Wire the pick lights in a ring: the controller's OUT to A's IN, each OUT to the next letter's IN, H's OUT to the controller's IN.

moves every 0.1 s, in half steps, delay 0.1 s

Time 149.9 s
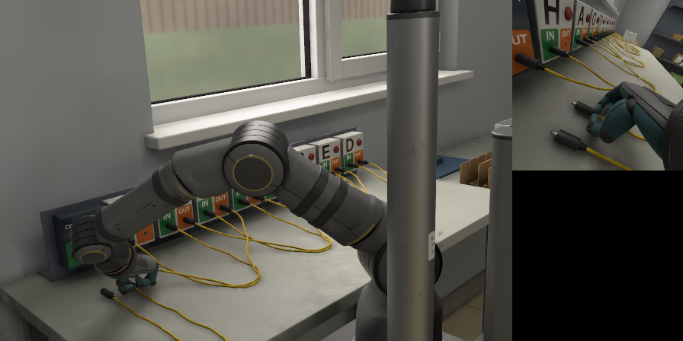C515 R435622501472589536579500562000t515529590i516543591m506537559e497548447

R510404515498502499500t501507497i501494497
R525402540t501505498i501495498m500500497
R542418570497504498500
R554452597m500500498
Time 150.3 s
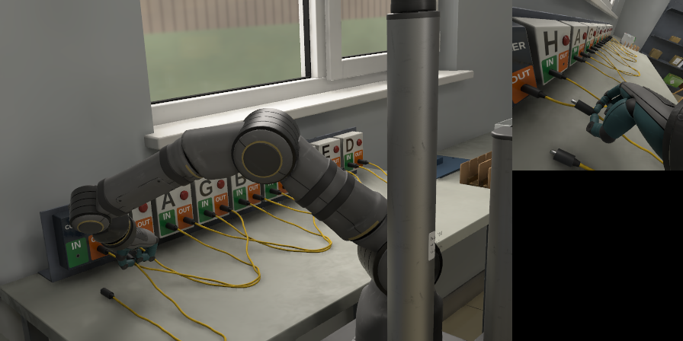C515 R437607505473590535579500561000t514529591i517543592m506537556e502543449

R557484616497504498500t501506498m500500498
R542516621
R523538617497504498500
R503540600t501507497i500494496m500501498
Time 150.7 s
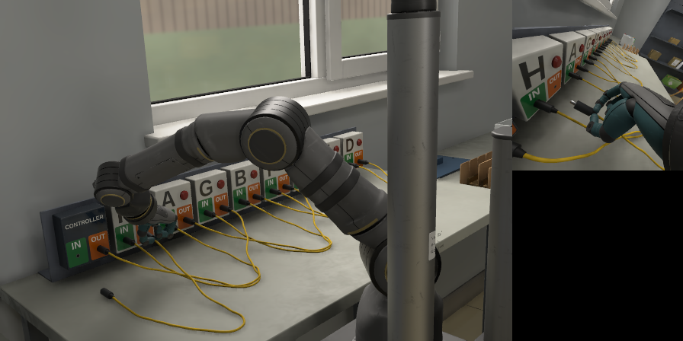C515 R444606520474590534580500560000t514529591i517543592m506537554e504541454

R490532578
R489518549t501508496
R492508525500500500500t501509496i501492495
Rt501506497i500494497
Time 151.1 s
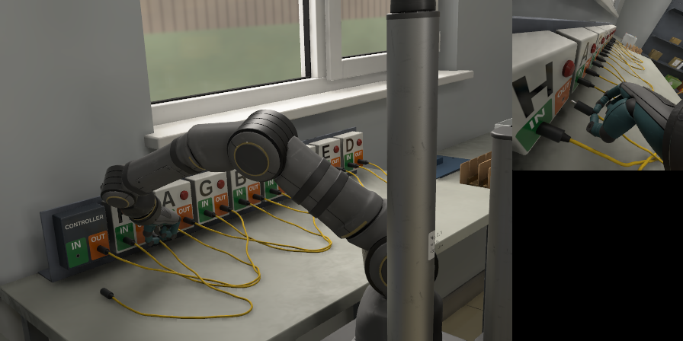C515 R443611532475591534581500559000t514529591i517543592m506538552e499546460

hold
hold
hold
R501504503
R501508505
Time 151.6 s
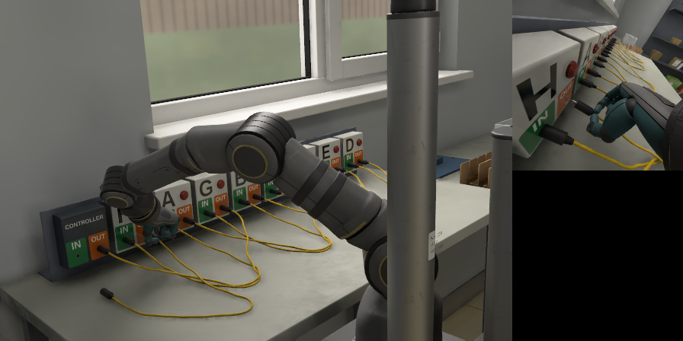C515 R443611533475591534581500559000t514529591i516543592m506538552e499547460

R501512505
R501512505
R501508505
hold
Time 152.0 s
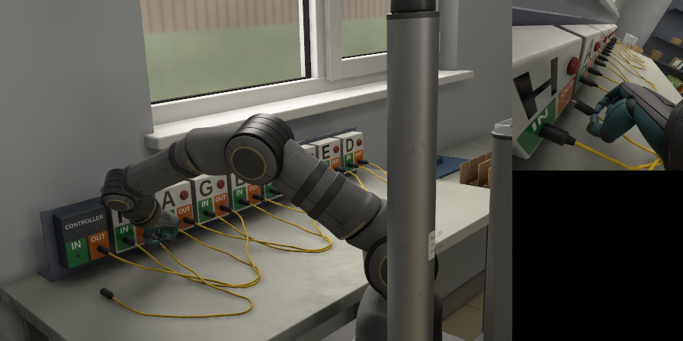C515 R443613533475591534581500559000t514529591i516543592m506538552e498548461

hold
hold
R498500503
R496500507
R495500509
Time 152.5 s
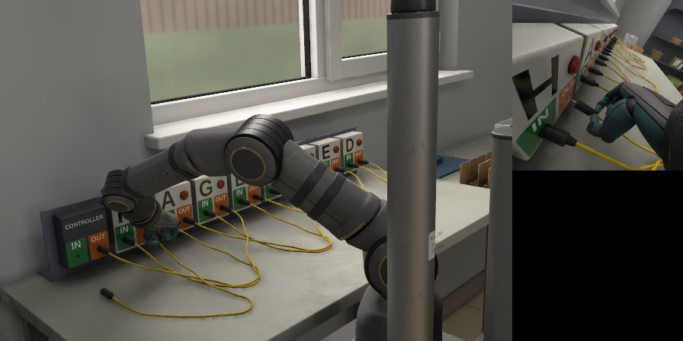C515 R442613534475591534581500559000t514529591i516543592m506538552e498548461

R494498510
R494494510
R495488513
R491488515
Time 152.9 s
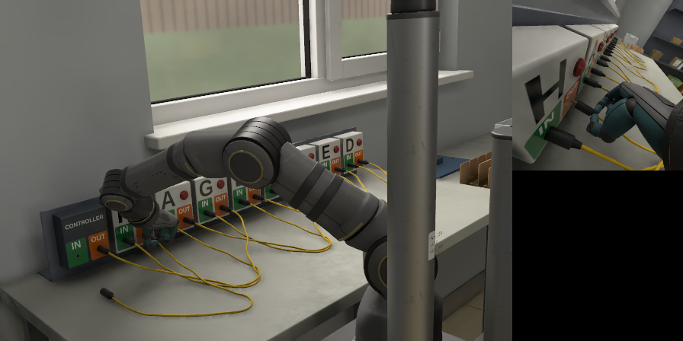C515 R441613535476591534581500559000t514529591i516543592m506538552e497549462

R488490521t502508496i502493495
R481494524t502509496i502492495
R477496526t503510495i502490494
R476498525t503510495i502489494
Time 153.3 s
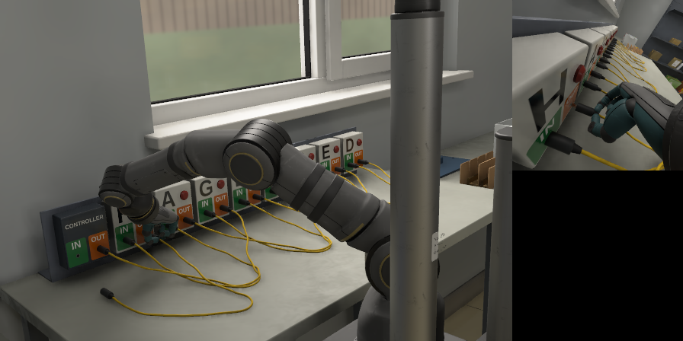C515 R442612536477591534581499558000t512531590i515546592m506538552e496551463

Rt504510494i503487492
Rt504510494i503485492
hold
hold
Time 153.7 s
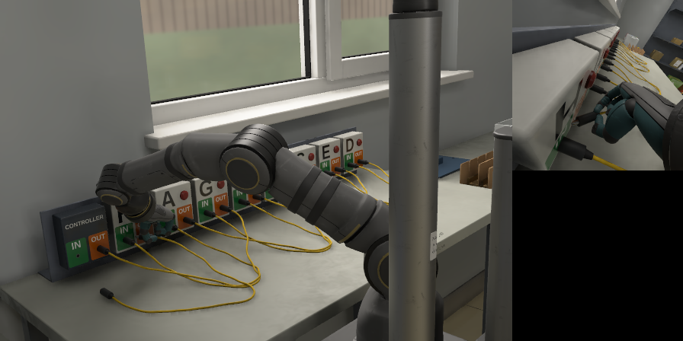C515 R438612539475591534581500559000t507533589i516542591m506538552e495553465

hold
hold
hold
hold
R508500495
